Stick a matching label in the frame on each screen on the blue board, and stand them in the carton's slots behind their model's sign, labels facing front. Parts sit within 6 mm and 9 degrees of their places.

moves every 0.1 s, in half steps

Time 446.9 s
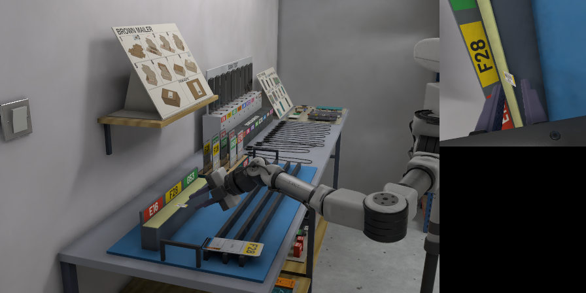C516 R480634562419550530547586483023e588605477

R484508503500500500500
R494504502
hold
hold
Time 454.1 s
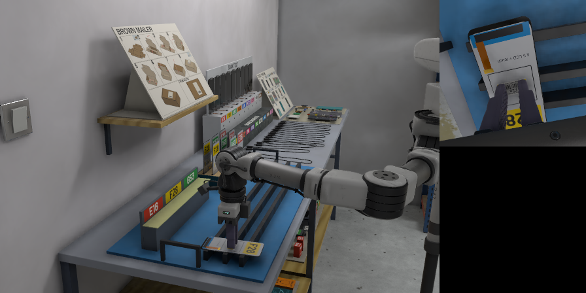C516 R508647522501600500528500596016e586592477

R519482494503500513540
R532486491506500522540
R542488487508500530540
R548494485512500538540
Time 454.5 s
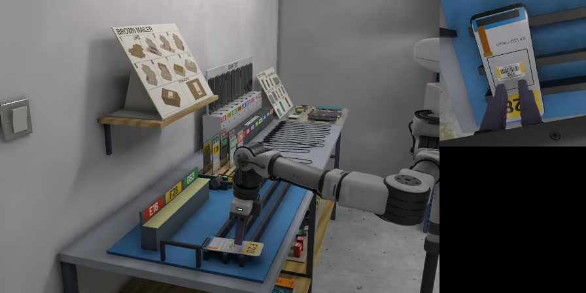C516 R513644520486599504528500596016e597593469

R549498486513500539540
R545504488513500539540
R540506489512500538536
R530506492509500529500
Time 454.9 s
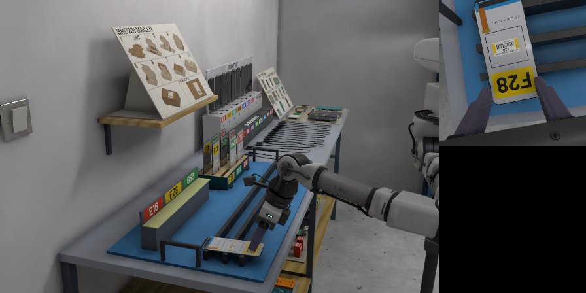C516 R523643518459590512528500596060e620602460

R519504494506500516500
R507502499504500507500
R502502499
hold
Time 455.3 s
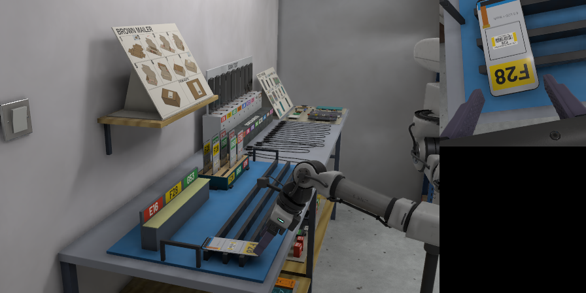C516 R525644517451586515528499596079e627607458

hold
hold
hold
R497506503
R493514504
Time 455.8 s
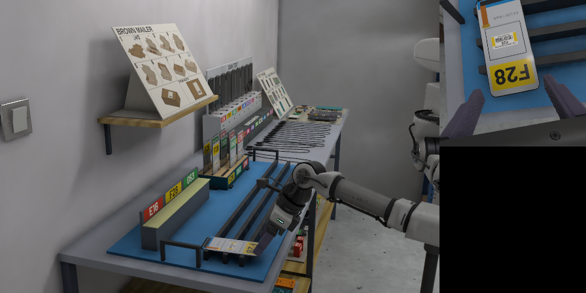C516 R525644518452586515528499596079e627607459

R490520506500502500500
R488520505
R489518502
R490516501498500501489
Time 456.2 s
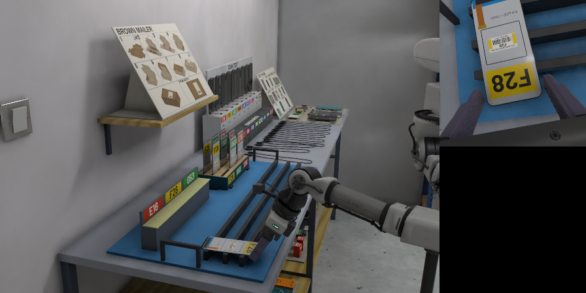C516 R523648518452586515528499596079e625609459

R496510501
R498504501
hold
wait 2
R500498500500500500496
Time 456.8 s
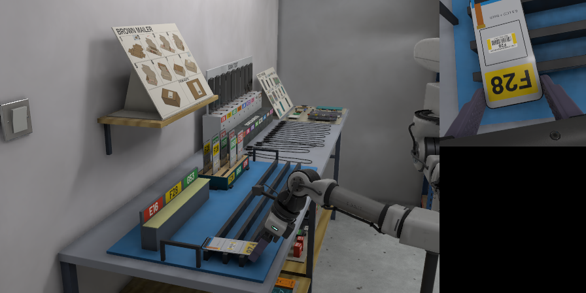C516 R522649519451586515529500596071e625609460

R500486500
R501472502497504500500
R501452507491508502500
R500438516485516505500
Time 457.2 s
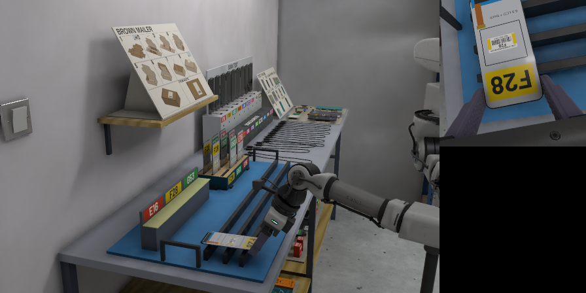C516 R522644519451586514531502595071e624606459

R502434536475526508500
R502440557465536512500e454442508
R502446575455546515500e439432516
R503446582449554518500e436426524
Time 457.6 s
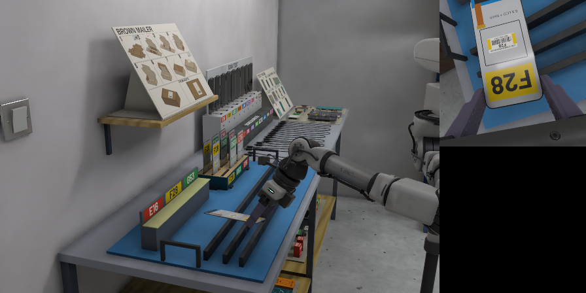C516 R522633527448585507548522585071e615593461

R504446587446556517500
R504446590446556517500
R500450595448556516500
R499452599448558516500
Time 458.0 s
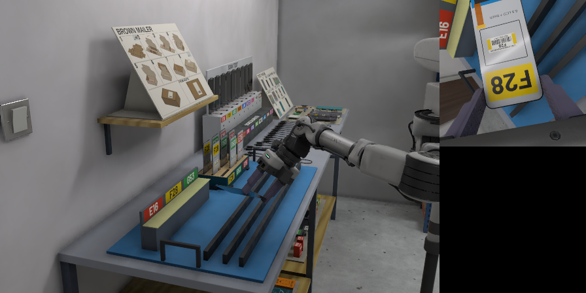C516 R523621547438578498571558540071e601576468

R495454605449556518500
R494458609448556519500
R489460615448556519500e427444587
R487462620446556517500e424472590
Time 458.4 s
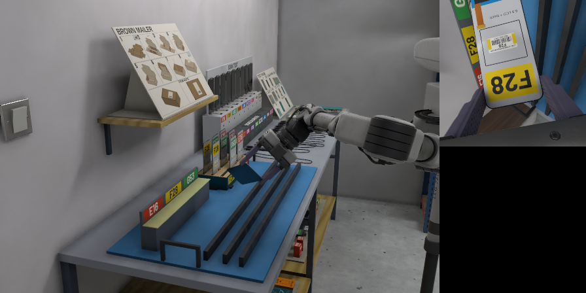C516 R521612569427568497568572486071e586562484

R487468622448556516500e423500588
R484470625448556516500e431500592
R481474628448556519500e437508592
R480476629448556519500e447502594
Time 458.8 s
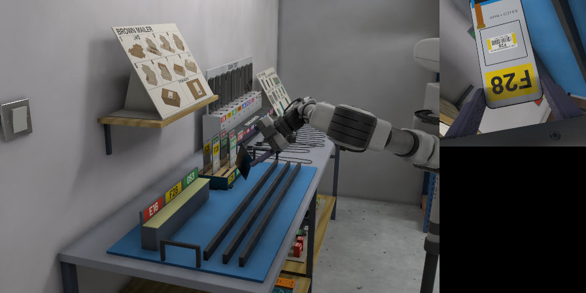C516 R518606594419559504544564437071e572561503

R480480629449556518500e452510592
R478480630449556518500e465492591
R475486630451554516500e468506591
R472490630451552516500e474506589
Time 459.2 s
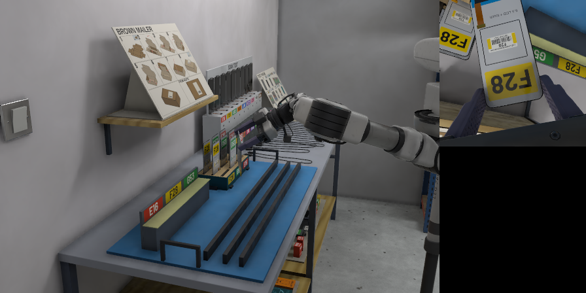C516 R514603618416553514511542410071e563561522

R470500624455550515500e481504588
R468504615458546515500e490492583
R468508594465538512500
R471512573474530509500
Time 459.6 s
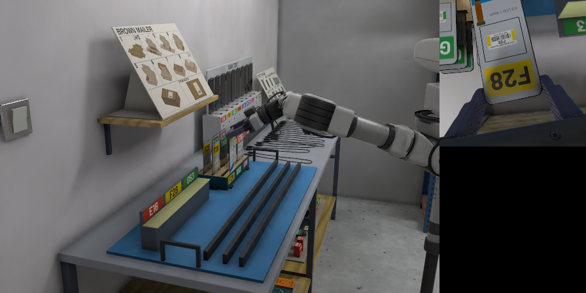C516 R507603645418550526474508404071e560561539

R473516545485518505500
R477516525493508501500
R485512510
R494504502500502500500
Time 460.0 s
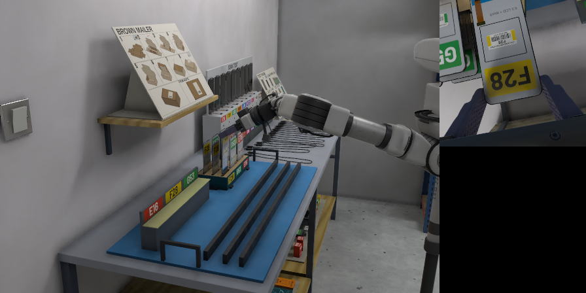C516 R503607651419551529466500406071e560563545

hold
hold
R500494500
R499488498499500498500
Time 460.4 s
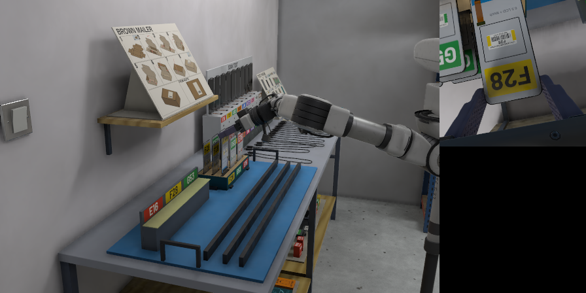C516 R503606651419551530465500406071e560563545

hold
hold
hold
R500510500502500499500
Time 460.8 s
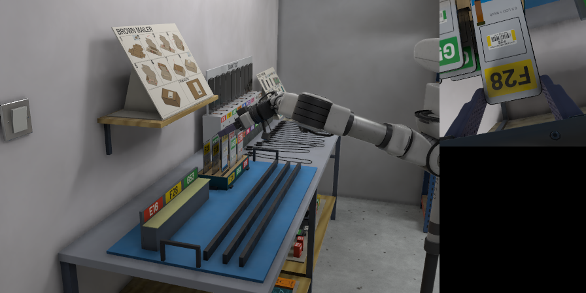C516 R502605651420551530465500406071e560562544

R503518500
R500528500
R500532500
R500536500
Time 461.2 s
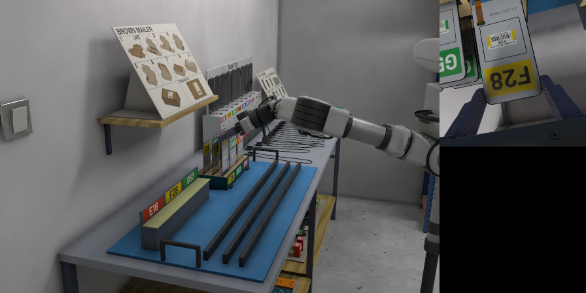C516 R502610651420552530465500406071e559564544

R500536500
R500532500
R500526500
R503522500
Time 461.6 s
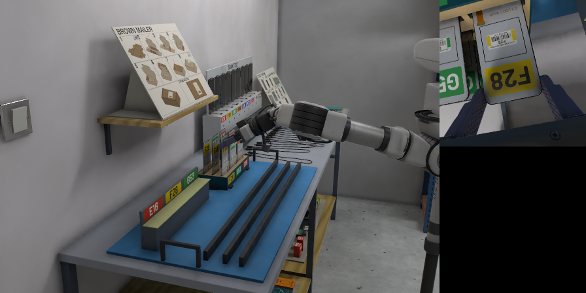C516 R503616651420552530465500406071e558567545

R501518502
R500510500
hold
hold
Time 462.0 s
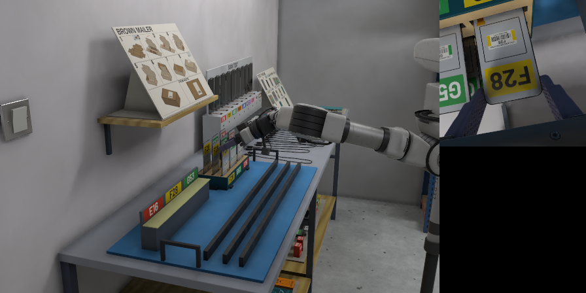C516 R503619651420551531465500406071e558569545

R500502500500500500510
R500502500499500498505
hold
hold
hold
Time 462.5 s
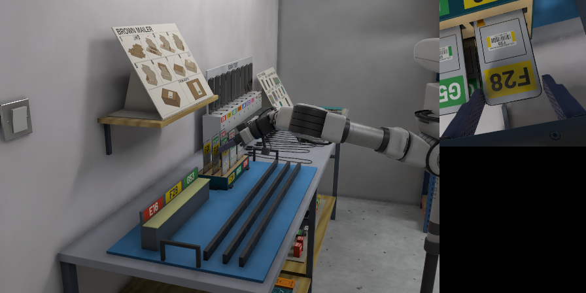C516 R503619651420552530465500406076e558569545

hold
R504496499
R513492494
R528482489
